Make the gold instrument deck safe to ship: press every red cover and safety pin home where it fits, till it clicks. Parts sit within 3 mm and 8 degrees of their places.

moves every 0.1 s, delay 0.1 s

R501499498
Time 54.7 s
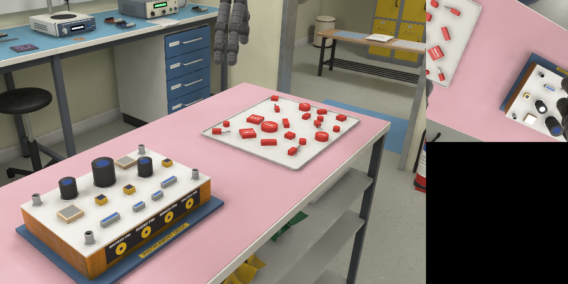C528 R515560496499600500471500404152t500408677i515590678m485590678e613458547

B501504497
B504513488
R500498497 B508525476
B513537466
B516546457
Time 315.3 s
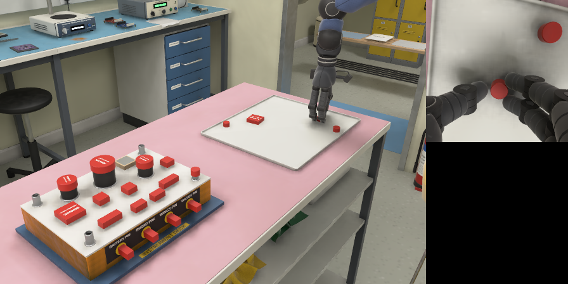C528 R594643585500600501448501415017t500477678i515518678m485517678e675494546

Rt500507499i500495500m500495500
Rt500502499i500499500m500495500
Rt500507497i500497498m500497498
Rt500517493i500491496m500491496
Rt500525489i500484493m500486493
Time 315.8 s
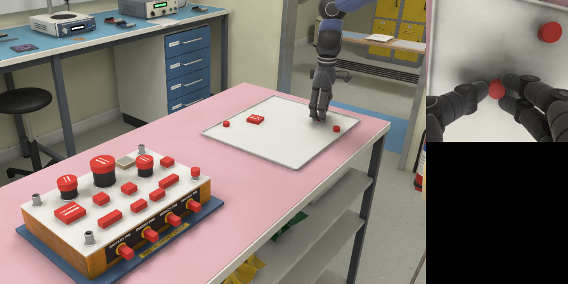C528 R594643584501600501448501415012t500479677i515514678m485512678e675494546

Rt500526489i500483493m500484493
R500499498t500524489
R500492497e498498501
R498485495m500483493
R490479486m500483492e503501499
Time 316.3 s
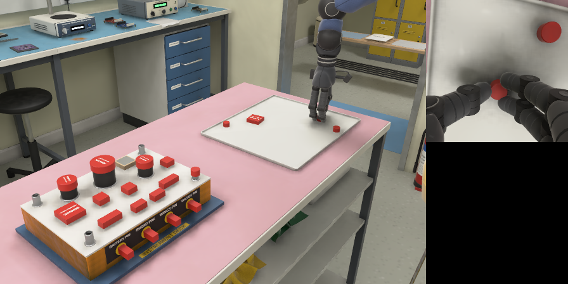C528 R594642584500600500448500415008t500482676i515513677m485512678e676493546

R481477476e499502500
R472478465
R464480457500499500500
R461482453
R460483453499499500500
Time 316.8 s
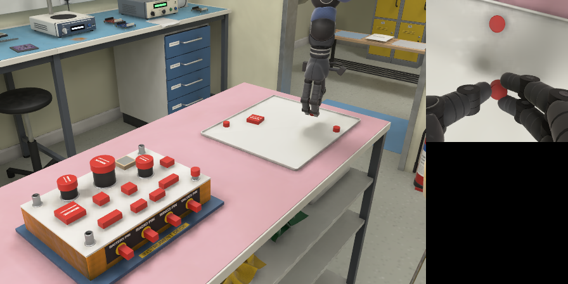C528 R580631568500600501449501414008t500482676i515513677m485512677e672493547

R461485451e469496507
R461486451499499500500e465495507
R460487452e465496506
R460488451499499500500e460499506
R459488451e457501504
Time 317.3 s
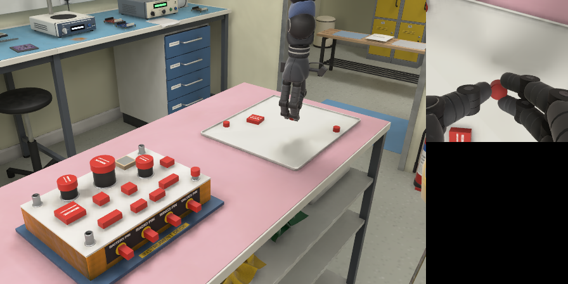C528 R561625545500600500450500414008t500482676i515513677m485512677e657491550

R459489450e456502503
R460489451500499501500e453500501
R461491450e450497500
R459490451499499501500e447493498
R460490451499499500500t500522490i500482492
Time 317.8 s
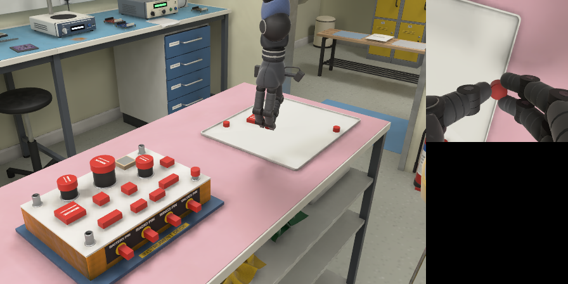C528 R539620519499600500451500413008t500482676i515513677m485512677e631490551

R459490451e446499493
R460492451500499500500e445499490
R460492451e446501488
R459492450499499501500e447501485
R460493450
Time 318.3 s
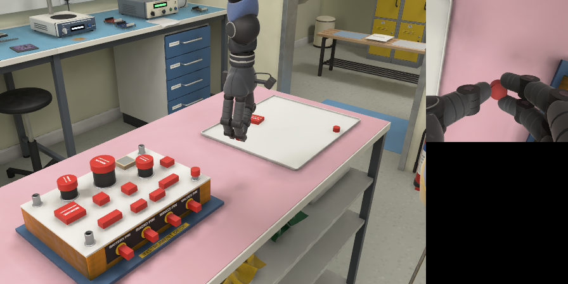C528 R514615490499600500452500412008t500482676i515513677m485512677e594488544

R459492450500499501500
R460495450500499500500e446504477
R459493451e447500474
R459494450500499501500e449502472
R460495451e452504470
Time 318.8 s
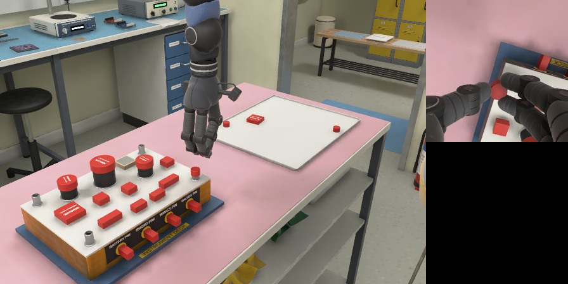C528 R492612464499600499454499411008t500482676i515513677m485512677e564488530

R461496451500499501500e453504468
R460495451499499501500
R459496449
R460498450500499501500
R459498450
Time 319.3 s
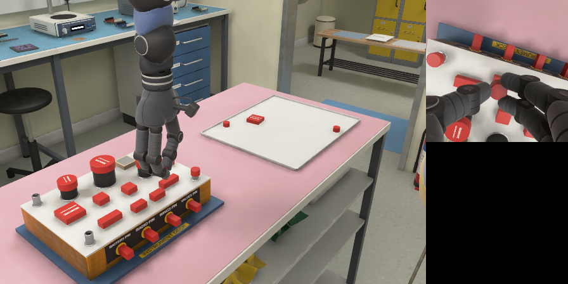C528 R470611438499600498455498411008t500482676i515513677m485512677e539491510

R460500450500499501500
R461502452
R463504454500499501500
R468507460
R475510468
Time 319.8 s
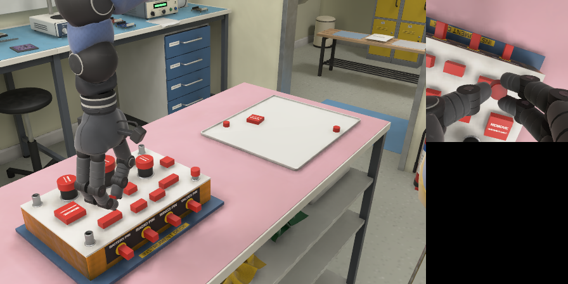C528 R449612413499600498457498410008t500482676i515513677m485512677e519496486

R485513482e481473470
R494513492e488473481
R499505498500499501500
R502502500
hold
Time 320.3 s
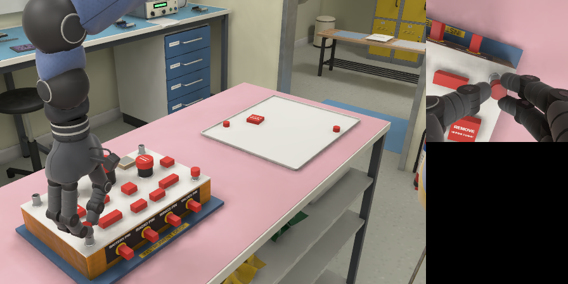C528 R443618405499600499457498410008t500482676i515513677m485512677e514490477

hold
hold
hold
R501501499499500501500
R502503500498500501500
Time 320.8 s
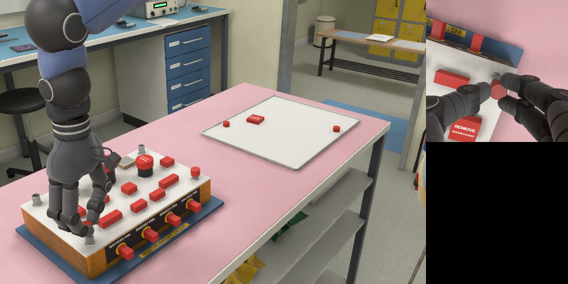C528 R443618406498600498457498410008t500482676i515513677m485512677e515490479

R502504501
R501504500
R501505499t500521491m500482492
R501506498
R501506499
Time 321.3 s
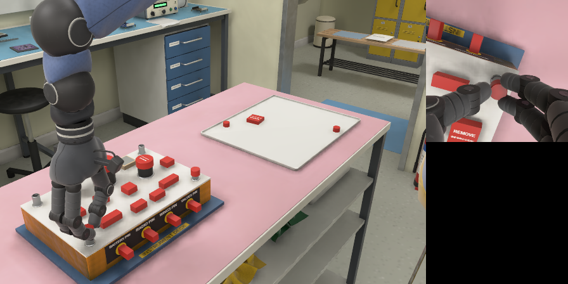C528 R443621406497600497457496410008t500482676i515513677m485512677e515493480

R501506499
R500505499
R500506499
hold
R501503499
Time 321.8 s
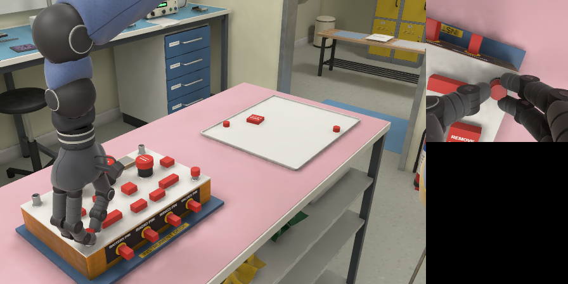C528 R443623406497600496457496410008t500482676i515513677m485512677e515494479

R501500499
R501496499
R501496499
hold
hold
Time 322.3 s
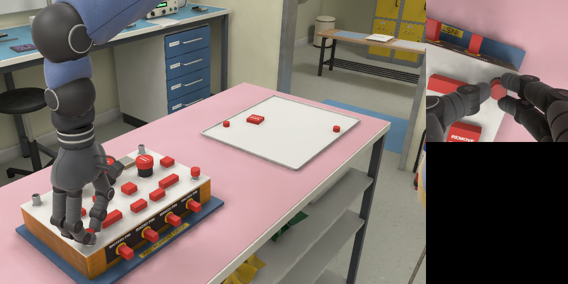C528 R443623406497600497457496410008t500482676i515513677m485512677e515494480

Rt500511496i500491496m500491496
R501498499t500500499i500499500m500499500
Rt500499500i500501500m500501500
R501499499t500498500i500502500m500502500
Rt500497500i500503500m500503500
R501497499t500492500i500509500m500510500
R501490499t500493500i500511500m500512500
R501482502500499500500t500497500i500508500
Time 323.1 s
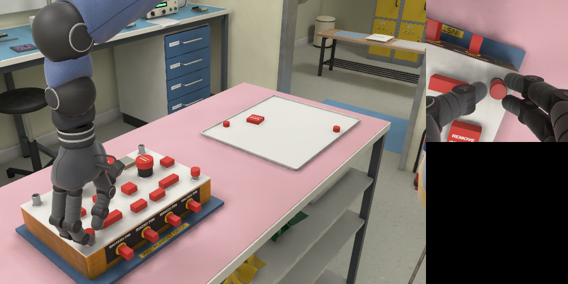C528 R443622406497600497457496410022t500475677i515520678m485520678e515494480

R505477512500495500500i500503500m500504500e506481512
R511476524500489500500e513477521
R517478540500482500500m500499500e520474530
R522484552500478499500
R523488558500476499500
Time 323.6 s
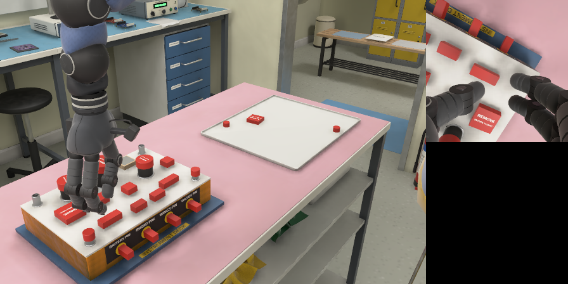C528 R450610423498600497481496402029t500473677i515525678m485526678e524480493

R525495557500474499500e530482535
R525495559500474499500e531481533
R524497557501475499500e530484530
R524499559501474500500e530485528
R524501558501474500500e530486526
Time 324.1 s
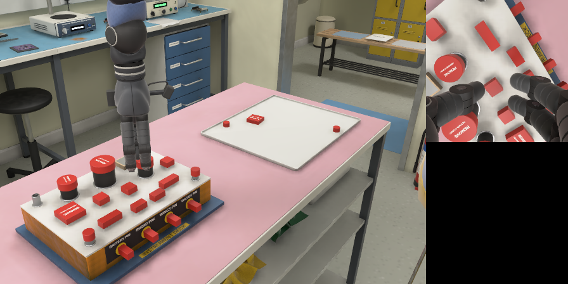C528 R463609455500600497529497404029t500473677i515525678m485525678e542470511

R525502558501474500500e530487524
R524502558500474500500e529487521
R525503559500474500500e530490521
R524504559501474500500e534506526
R524505557501475500500e534512526
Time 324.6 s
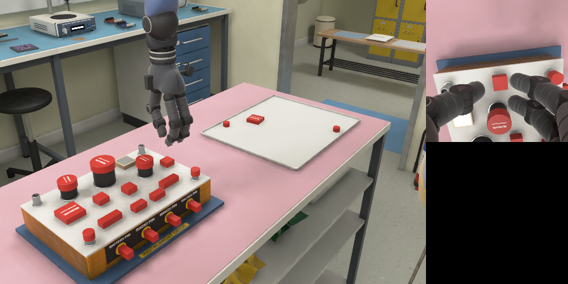C528 R476611488501600498571498429029t500473677i515525678m485525678e560465525

R525506558501475500500e538516527
R525507558501474500500e536518524
R524508557501474500500e536519522
R524508557501474501500e534516519
R524509556501475501500e533516517
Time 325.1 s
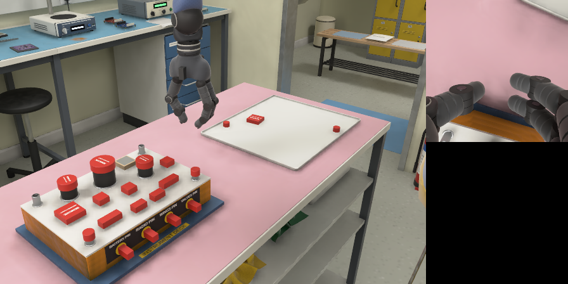C528 R488615517501600499594498465029t500473677i515525678m485525678e576471535

R524510556501475501500e531518515
R524511557501474501500e531520514
R524513558500474501500e526520511
R524514557500475500500e522522509
R523516555501476501500
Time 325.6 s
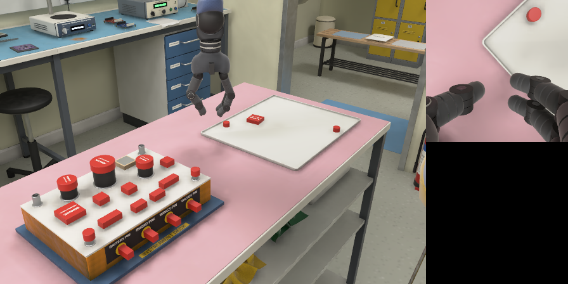C528 R503623552501600499599500517029t500473677i515525678m485525678e596481544

R522518550501477501500e515520506
R518519542501480501500e510523504
R514520531501485501500
R508518517501492501500
R503513507501497500500
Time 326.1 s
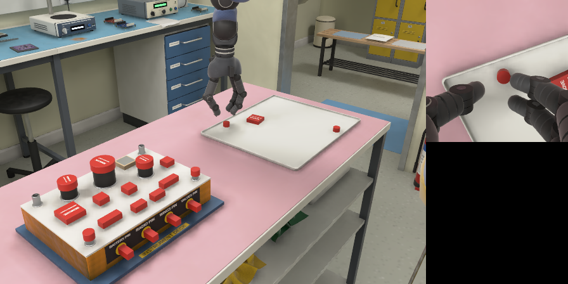C528 R511634573499600499588501547029t500473677i515525678m485525678e601489546

R501507500501499500500
hold
hold
hold
R500504498
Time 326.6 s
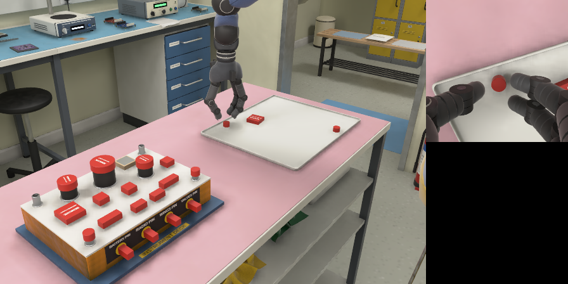C528 R512636573500600500588501548029t500473677i515525678m485525678e601490546

R500510497
R501514496
R501513497
R500509498
R500504498
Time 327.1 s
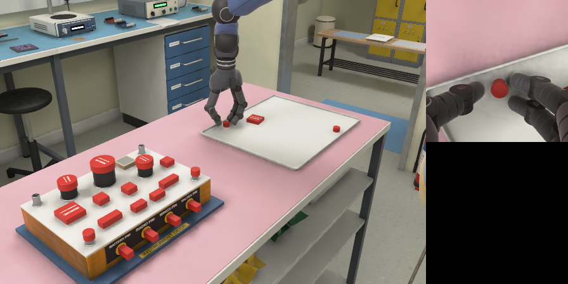C528 R512643573500600500588500548029t500473677i515525678m485525678e599495546

hold
hold
Rt500504500i500496500m500496500
R501500499t500505500m500495500
Ri500496500
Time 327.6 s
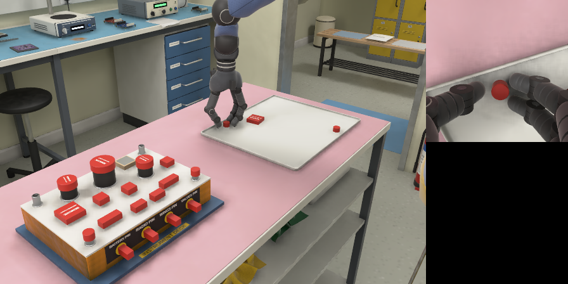C528 R512643572499600500588501548026t500475677i515523678m485524678e599495546

R501500499t500505500i500496500m500495500
Rt500506500i500496500m500495500
Ri500496500m500495500
Rt500507499i500496500m500495500
Rt500507499i500496500m500495500
